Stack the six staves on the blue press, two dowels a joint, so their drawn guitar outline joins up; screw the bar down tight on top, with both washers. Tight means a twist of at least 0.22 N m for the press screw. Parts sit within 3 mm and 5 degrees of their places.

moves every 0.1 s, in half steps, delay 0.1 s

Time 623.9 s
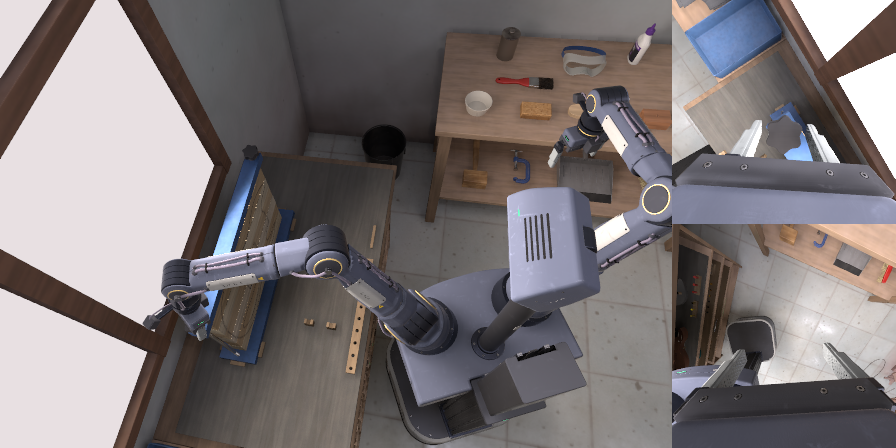C563 R641782435500600500597500526110e647709358 L387776322483597485434500575062e476719344

L506498501523500475500
L506498501517500480500
L506496499511500489500
hold
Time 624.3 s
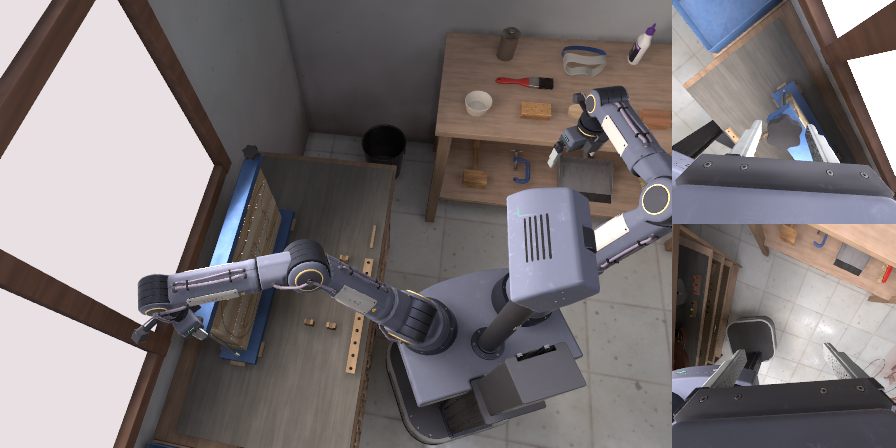C563 R641782435500600500597500526110e647709358 L387776323500600499434501575062e464728340

hold
hold
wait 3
L500498500
hold
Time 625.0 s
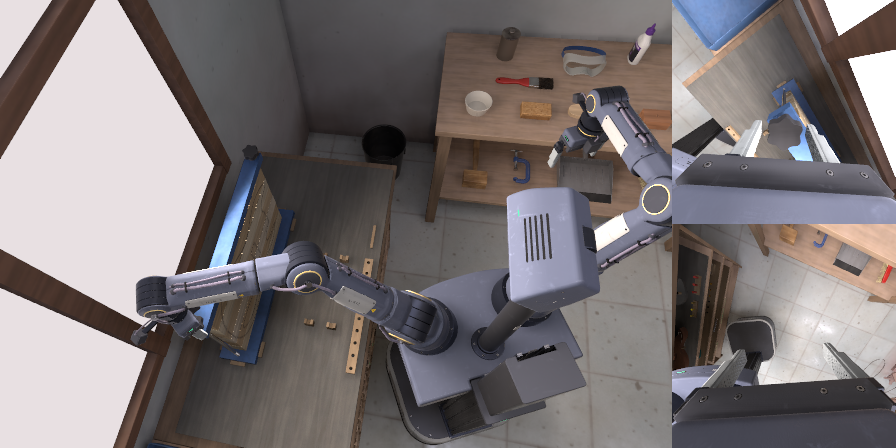C563 R641782435500600500597500526110e647709358 L387776323500600500434500575062e463729340

hold
hold
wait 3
L502498500500456500500
L502498500500414500500
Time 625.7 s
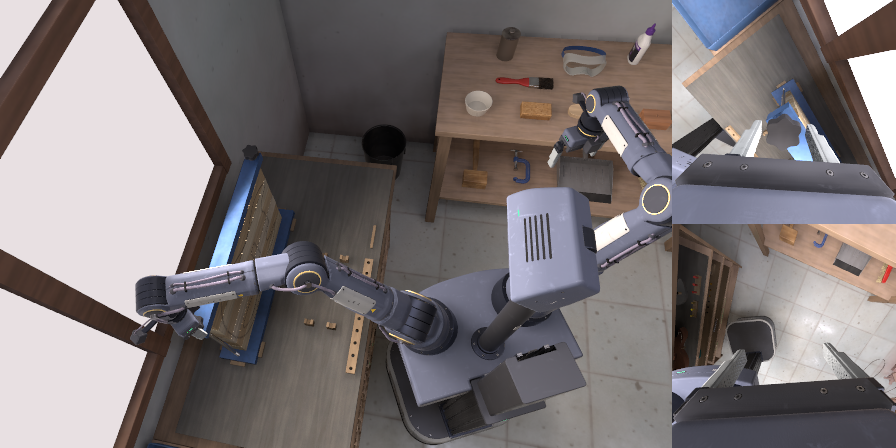C563 R641782435500600500597500526110e647709358 L387776323500600500431500573063e463729340

L502498500500398500500
L504498497500398500500
L504498497500394500500
L502498498500394502500
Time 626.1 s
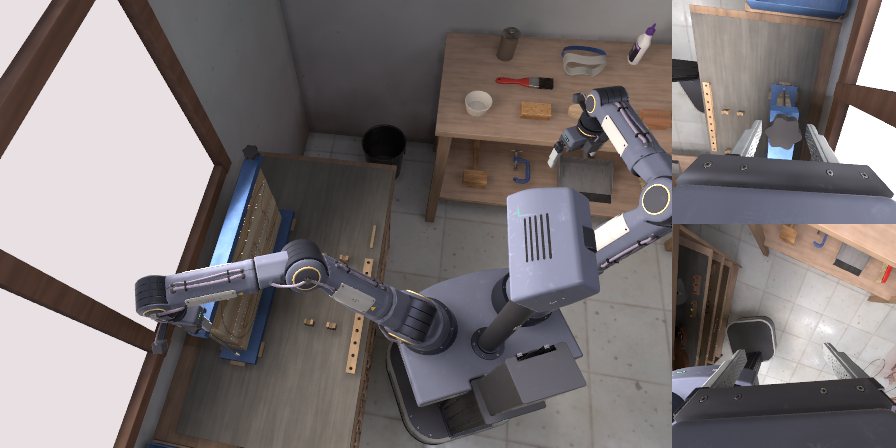C563 R641782435500600500597500526110e647709358 L387776323500600500400500507063e462730341

L502498498500396502500e494508515
L502498498500394500500
L502498500500394500500
L502500498500398500500
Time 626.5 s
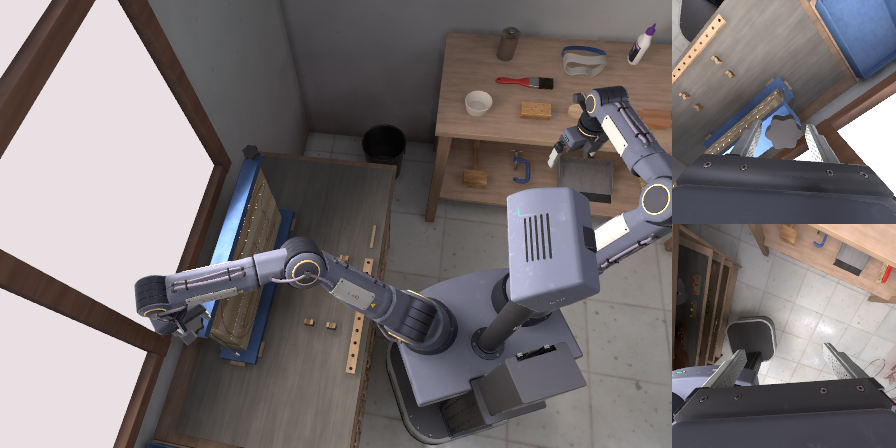C563 R641782435500600500597500526110e647709358 L387776323500600500423500437063e461732344

L504498497500416500500
L504498497500438500500
L502498500500468500500
L502498498500488500500
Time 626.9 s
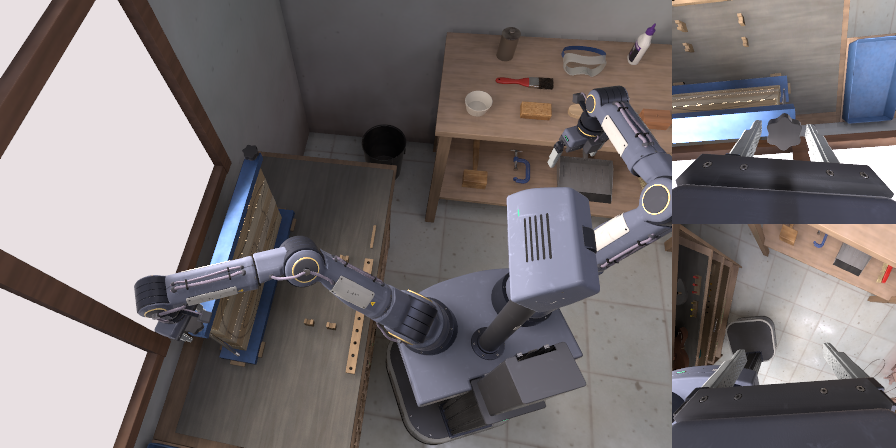C563 R641782435500600500597500526110e647709358 L387776323500600500467500406062e460733345

L502498498
L502498498500500502460
L502498498500502500460
L504498497500502500460
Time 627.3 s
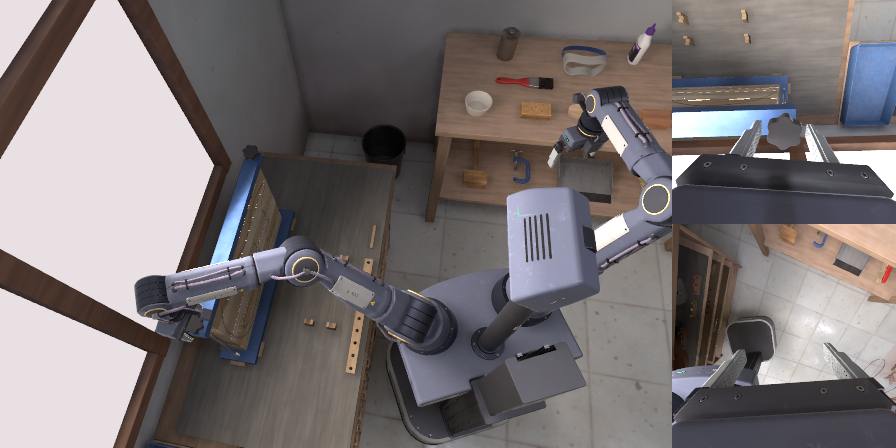C563 R641782435500600500597500526110e647709358 L387776323500600500469500405062e460733345

hold
L502498498500500500460
L502498500500500500460
L502498500500506500490
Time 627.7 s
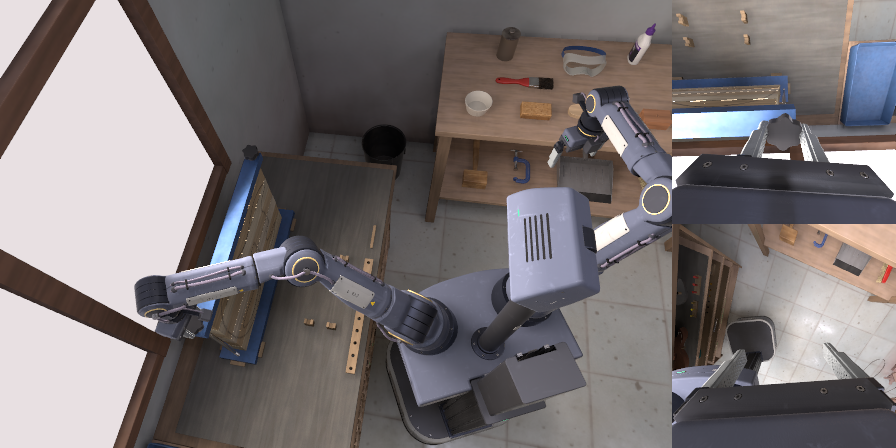C563 R641782435500600500597500526110e647709358 L387776323500600500469500405045e460733345

L502498500500544500490
L502498500500586500490
L502498498500608500500e503494494
L502498498500610500500
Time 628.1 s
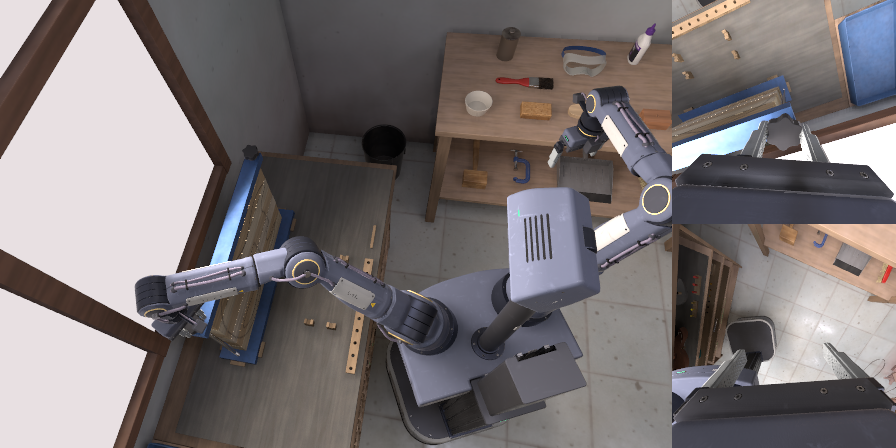C563 R641782435500600500597500526110e647709358 L387776323500600500434500425044e461732344

L502498498500612500500
L502498498502612500500
L502498498502612500500
L502498498502612500500
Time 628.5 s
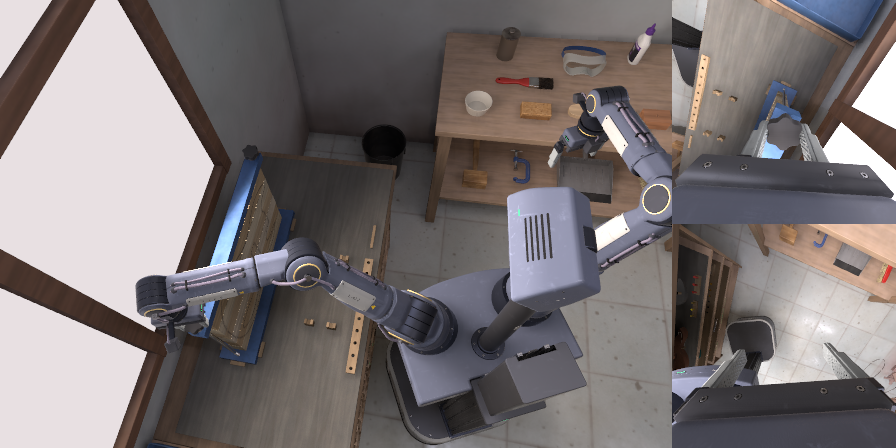C563 R641782435500600500597500526110e647709358 L387776323500600500400500497044e462730342

L502498498502610500500
L502498498502614500500e501498492
L502498500502614500500
L500498500502610500500
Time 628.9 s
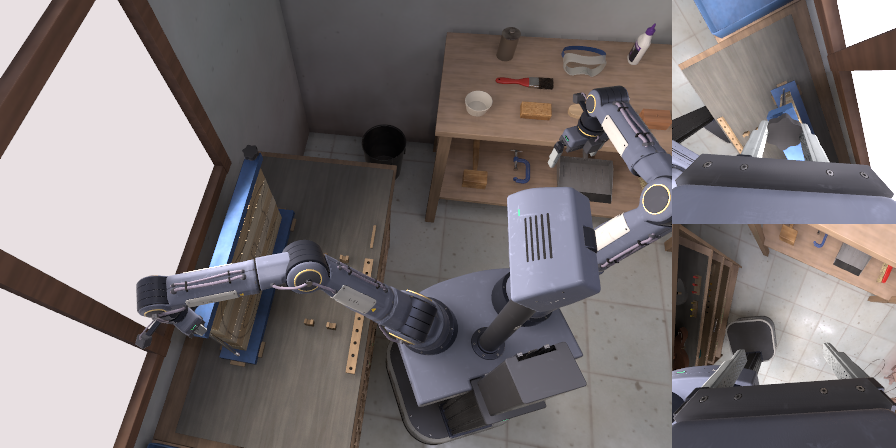C563 R641782435500600500597500526110e647709358 L387776323500600500428500570044e463729340

L500498500502612500500
L500498498500610500500
L500498500500612500500
L500498500500610498500
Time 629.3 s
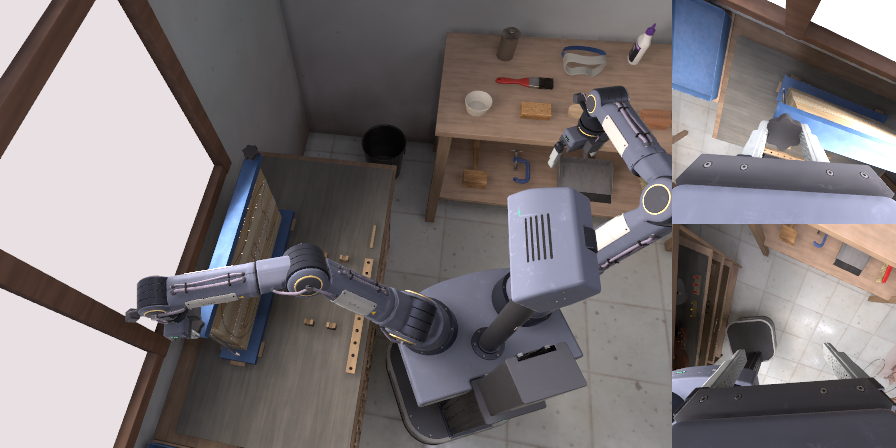C563 R641782435500600500597500526110e647709358 L387776323500600500501500600044e464727338

L500498500500610498500
L500498500500612500500
L500498500500614500500
L500498500500612500500
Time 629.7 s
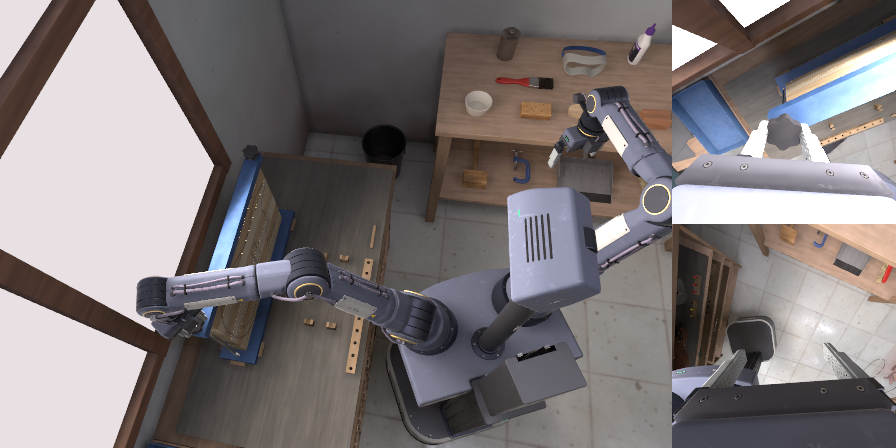C563 R641782435500600500597500526110e647709358 L387776323500600500574500568044e464727335

L500498500500610500500
L500498500500610500500
L502498500500614500500e497500496
L502498500500610500500
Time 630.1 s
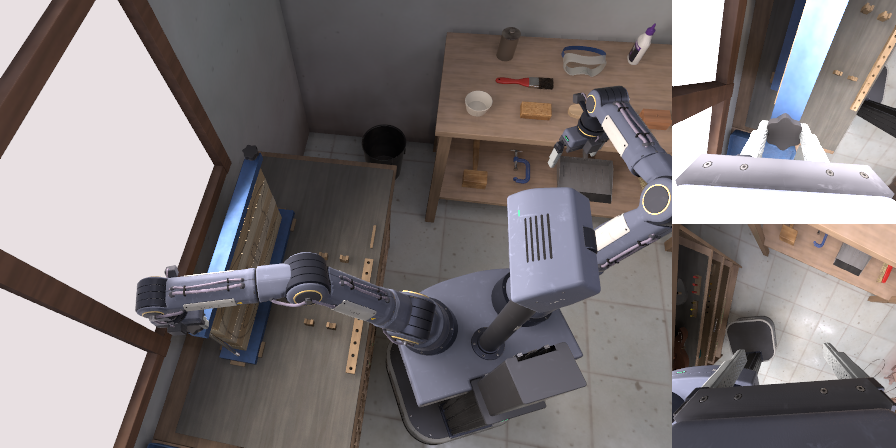C563 R641782435500600500597500526110e647709358 L387776323500600500600500494044e464726332

L502498500500612500500
L502498500500608500500
L502498500500592500500
L502498500500566500500
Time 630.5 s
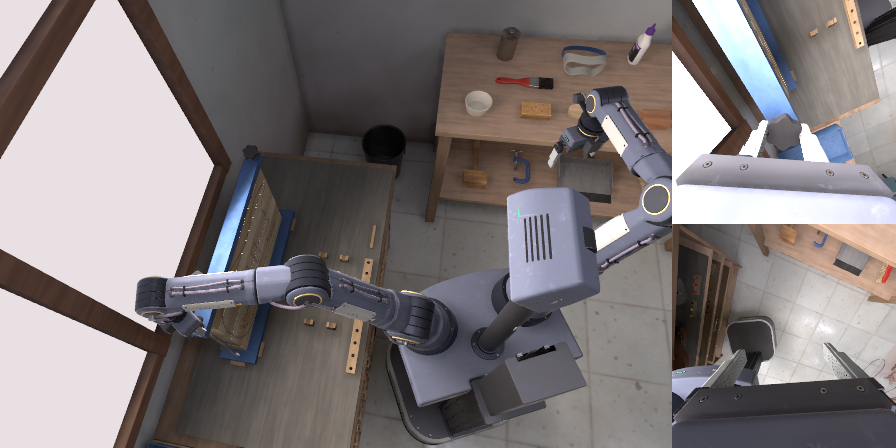C563 R641782435500600500597500526110e647709358 L387776323500600500567500425044e465726331

L502498500500536500500
hold
hold
hold
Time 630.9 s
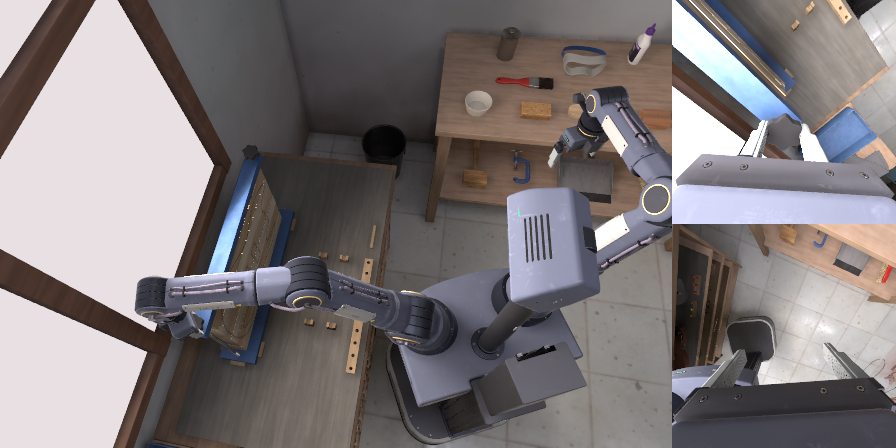C563 R641782435500600500597500526110e647709358 L387776323500600500548500412044e465726330

L502498500500500500515
L502498500500500500513
hold
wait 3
L504498497500474500500
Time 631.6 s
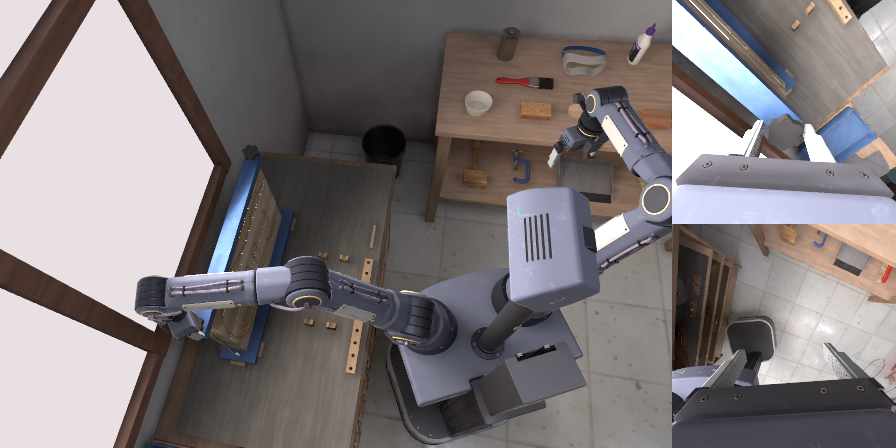C563 R641782435500600500597500526110e647709358 L387776323500600500548500412057e465726330

L504498497500430500500
L502498498500398500500
L502498500500388500500
L502498500500384500500
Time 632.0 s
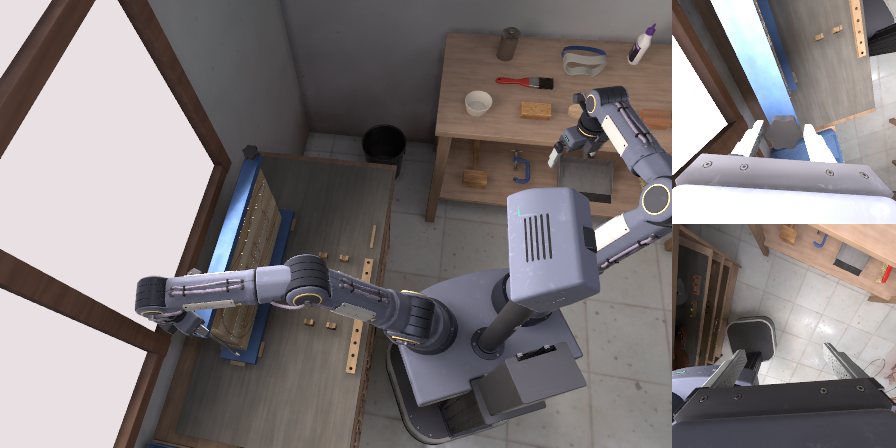C563 R641782435500600500597500526110e647709358 L387776323500600500586500449057e465726331

L502498500500386500500
L502498498500386500500
L502498498500384500500
L504500497500386500500e496504517
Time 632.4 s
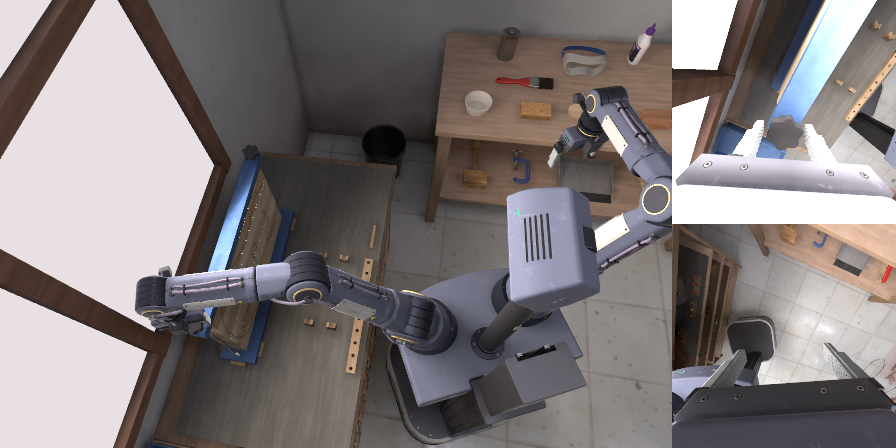C563 R641782435500600500597500526110e647709358 L387776323500600500596500529057e464726333

L504498497500386500500
L502498500500384500500
L502498500500384500500
L502500498500384500500
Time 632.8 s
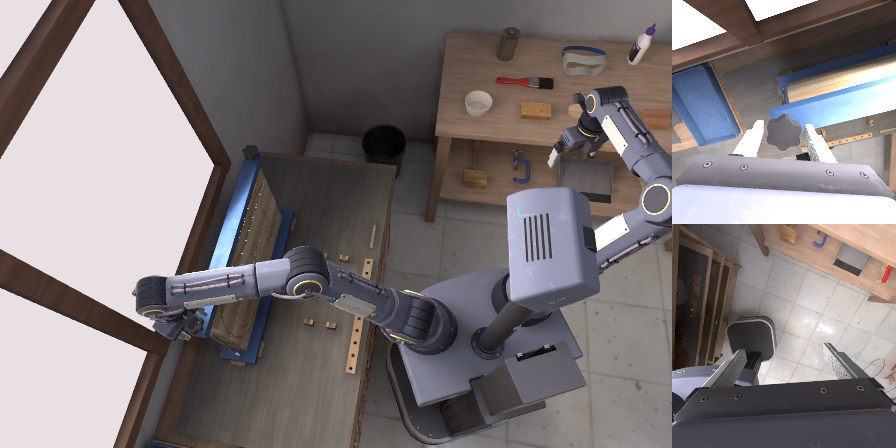C563 R641782435500600500597500526110e647709358 L387776323500600500543500590057e464727336

L504498497500384500500
L504498499502384500500
L502498500502388500500
L502498498500384500500
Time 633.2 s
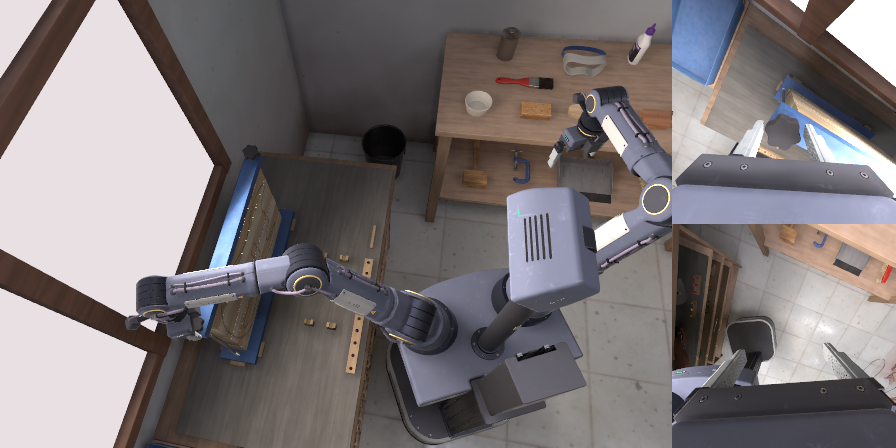C563 R641782435500600500597500526110e647709358 L387776323500600500461500592057e463728338

L502498498500386500500e494508519
L502498498500384500500
L502498498500384500500
L502498498500386500500
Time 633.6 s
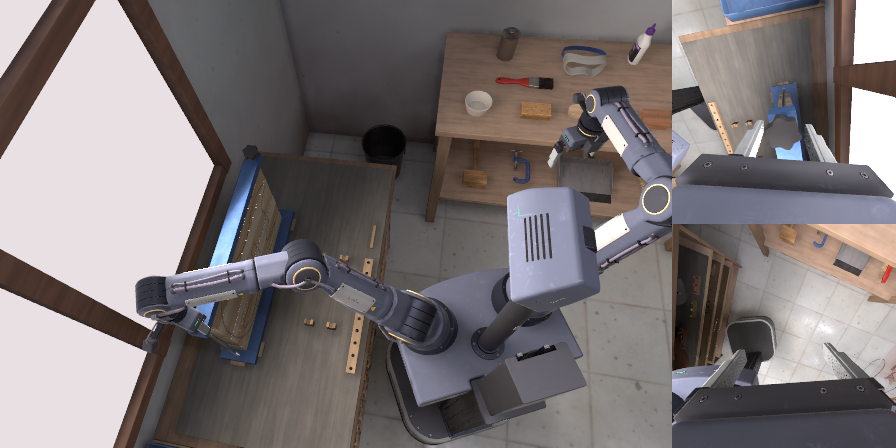C563 R641782435500600500597500526110e647709358 L387776323500600500406500534057e462729341

L504500497500384500500
L502498498500386500500
L502498500500386500500
L502498498500396500500
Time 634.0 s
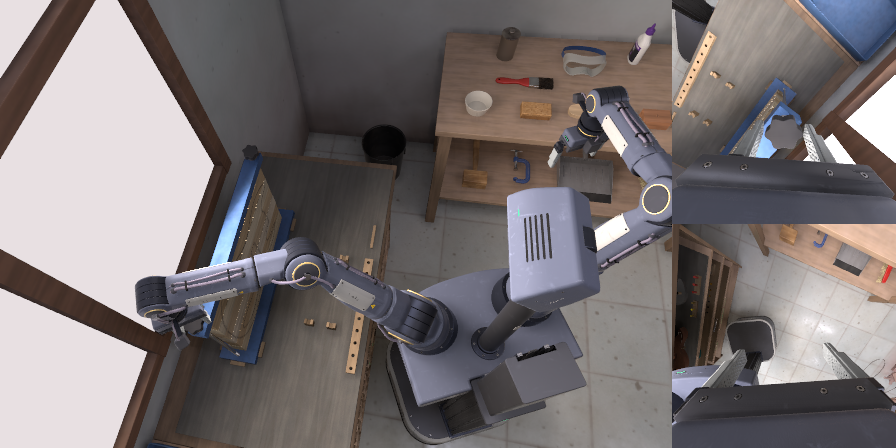C563 R641782435500600500597500526110e647709358 L387776323500600500412500453057e461731343

L504498499500416500500
L504498497500446500500e497508510
L502498498500476500500
hold
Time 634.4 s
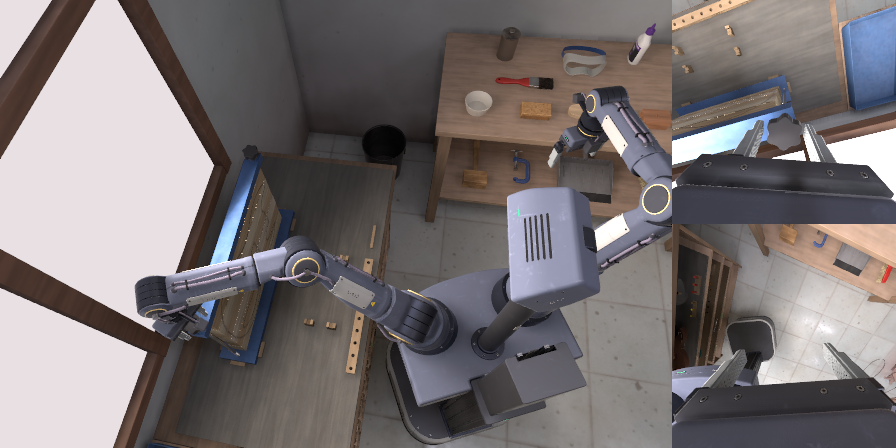C563 R641782435500600500597500526110e647709358 L387776323500600500448500415057e461732345

L502498498
L504498497500500500460
L504498497500500500460
L502498498500500500460
hold
L502498498500500502460
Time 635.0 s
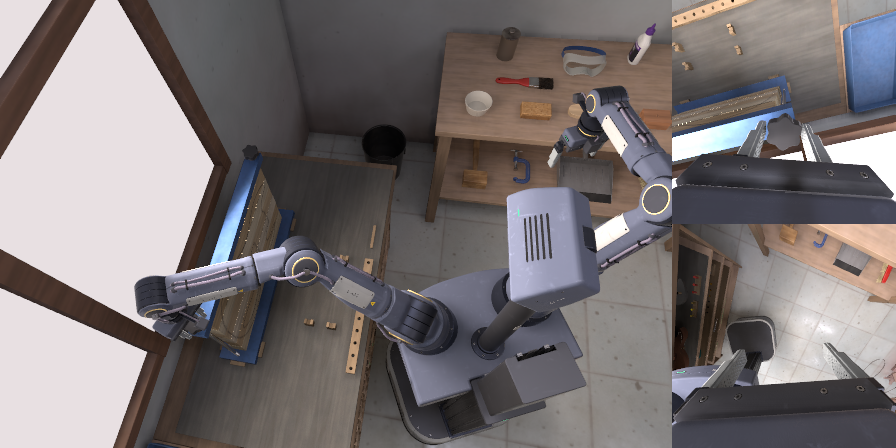C563 R641782435500600500597500526110e647709358 L387776323500600500449500414045e460733345

L502498498500500502490
L502498498500526500490
L502498498500570500490
L502498498500602502500
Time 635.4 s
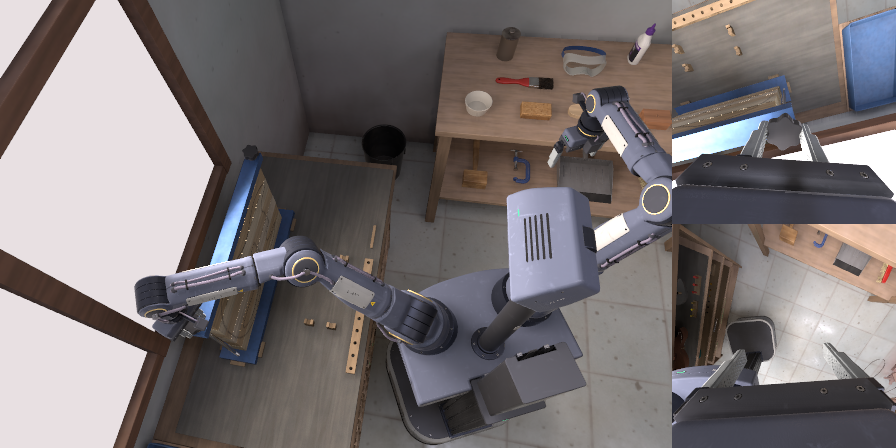C563 R641782435500600500597500526110e647709358 L387776323500600500443500418045e460733345

L502498498500614502500
L502498498500614500500
L502498498502614500500
L502498498502616500500
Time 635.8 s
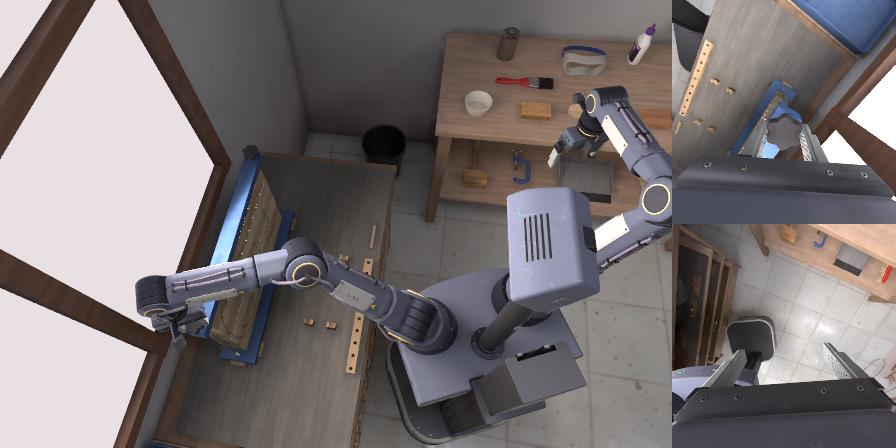C563 R641782435500600500597500526110e647709358 L387776323500600500402500480045e462730343

L502498498502616500500e503494492
L502498498502614500500
L502498498502616500500
L500498498502616500500
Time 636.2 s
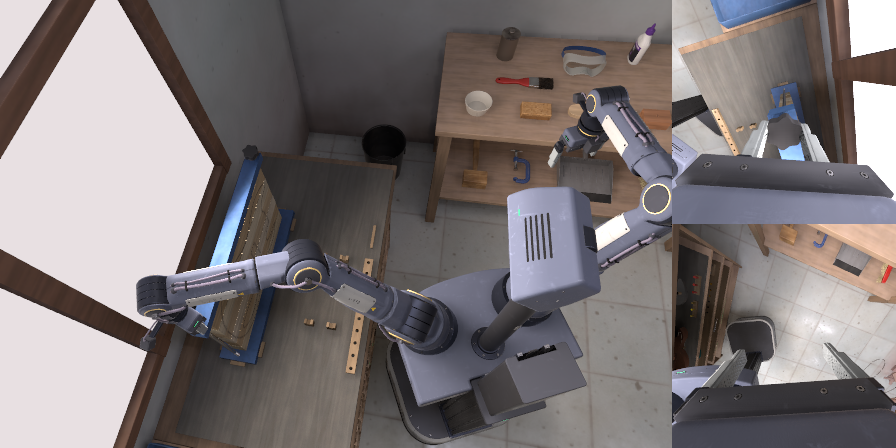C563 R641782435500600500597500526110e647709358 L387776323500600499420500560045e463729341

L500498498502614500500
L500498500502616500500
L500498500502614500500
L500498500502614498500
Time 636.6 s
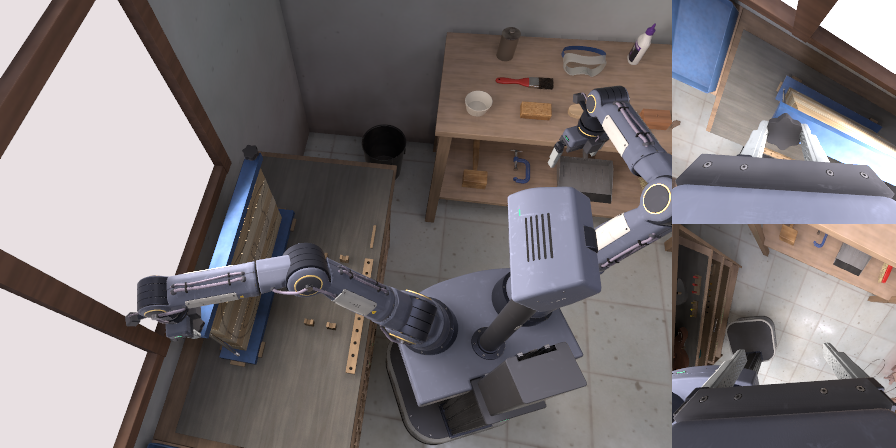C563 R641782435500600500597500526110e647709359 L387776323499600500491500600045e464727337

L500498500502616498500
L500498500500618500500e497502494
L500498500500616500500
L500498500500616500500
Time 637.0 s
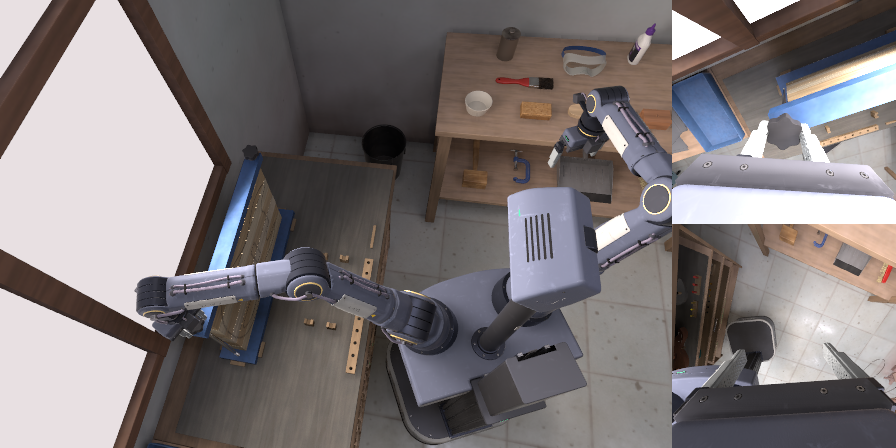C563 R641782435500600500597500526110e647709359 L387776323500600500568500574045e464727335

L500498500500614500500
L500498500500616500500
L502498500500616500500
L502498500500616500500
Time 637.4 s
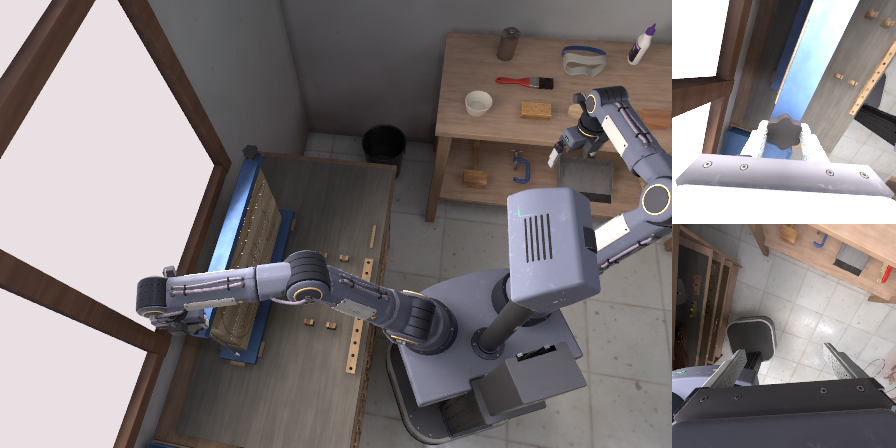C563 R641782435500600500597500526110e647709358 L387776323500600500600500500045e464726333

L502498500500614500500
L502498500500610500500
L502498500500606500500
L502498500500578500500
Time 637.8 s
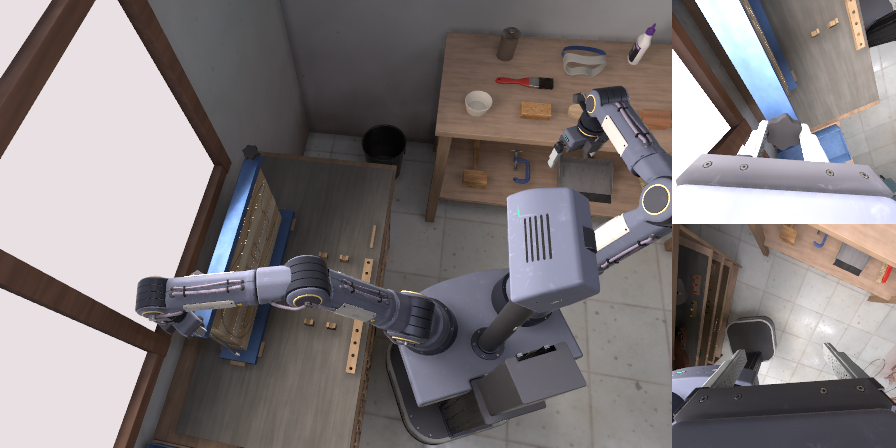C563 R641782435500600500597500526110e647709358 L387777323500600500567500426045e465726330

L502498500500538500500
hold
L502498500500502500500
hold
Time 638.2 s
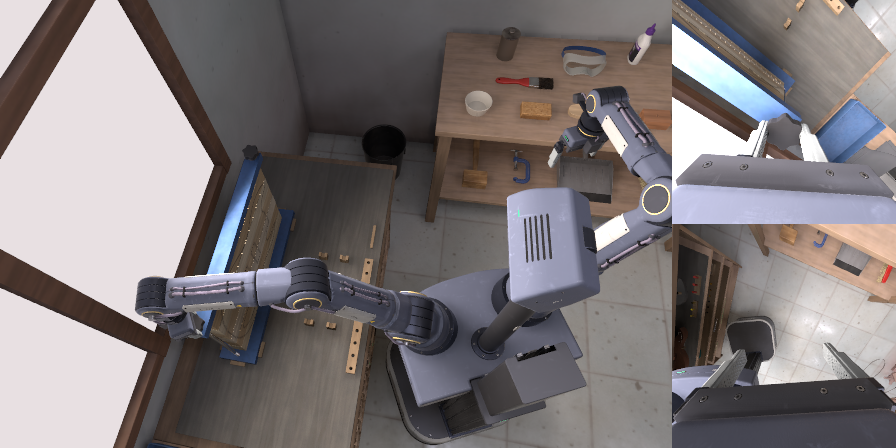C563 R641782435500600500597500526110e647709358 L387777323500600500537500407044e465726329

hold
L502498500500500500514
L502498500500500500513
hold
hold
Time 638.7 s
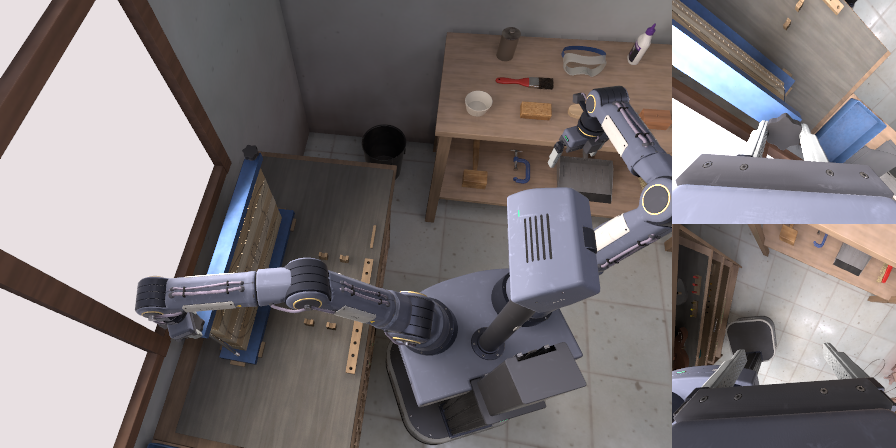C563 R641782435500600500597500526110e647709358 L387777323500600500537500407047e465726329

hold
hold
L504498497500474500500
L504498497500430500500
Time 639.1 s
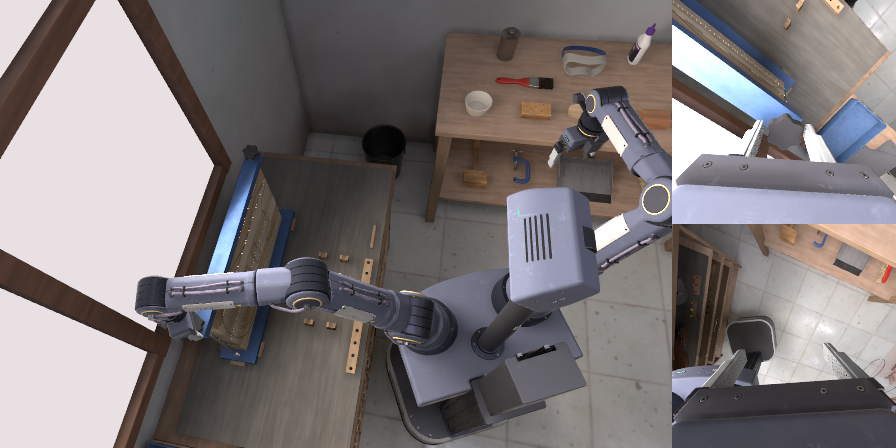C563 R641782435500600500597500526110e647709358 L387777323500600500537500407057e465726329

L502498500500398500500
L502500500500388500500
L502500498500384500500e496504517
L502498498500382500500
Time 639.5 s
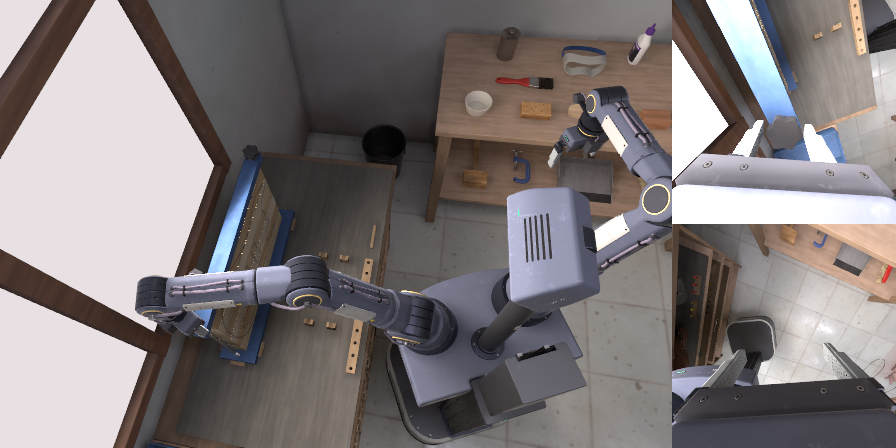C563 R641782435500600500597500526110e647709358 L387777323500600500584500446057e465726331

L502498500500386500500
L502498500500386500500
L504498497500384500500
L502498498500386500500
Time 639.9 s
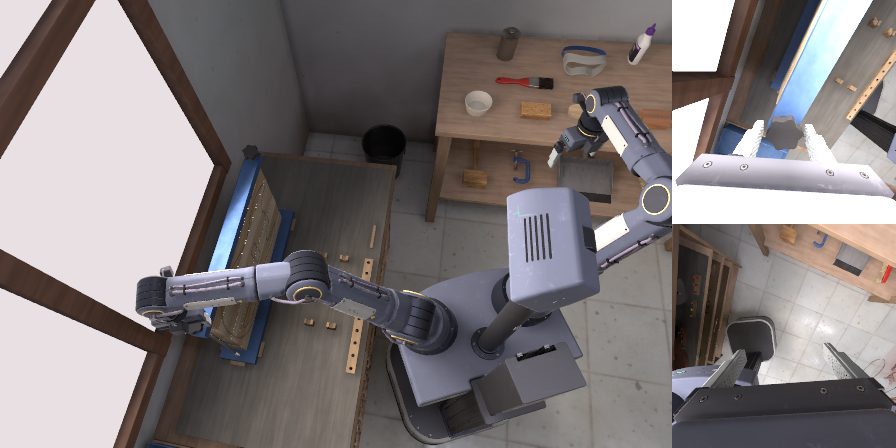C563 R641782435500600500597500526110e647709358 L387777323500600500596500528057e464727334

L502498498500386500500
L502498500500386500500
L504498499500386500500
L504500499500386500500
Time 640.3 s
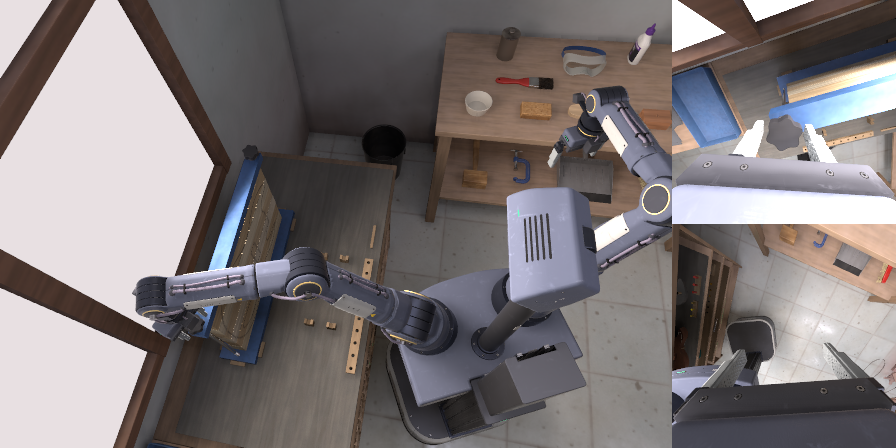C563 R641782435500600500597500526110e647709358 L387776323500600500544500590057e464727336

L504498497500386500500e494506517
L502498498502386500500
L502498498500384500500
L502498498500386500500
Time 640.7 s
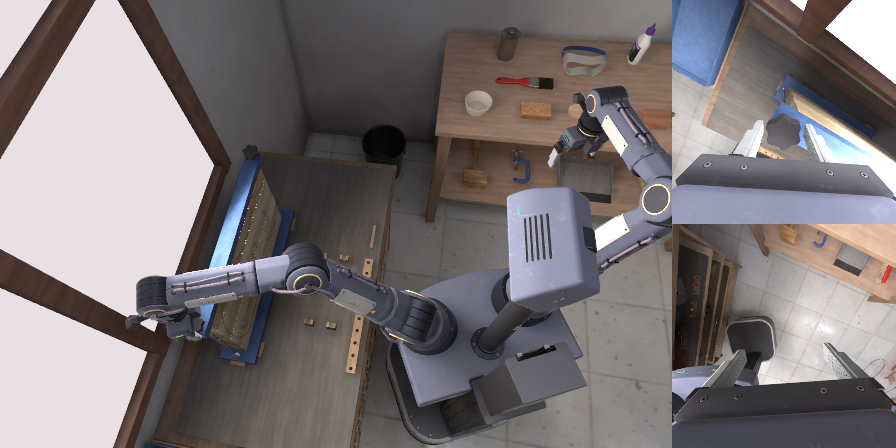C563 R641782435500600500597500526110e647709358 L387777323500600500463500593057e463728339

L502498500500386500500
L502498498500386500500
L502498498500386500500
L502498498500384500500e496508517
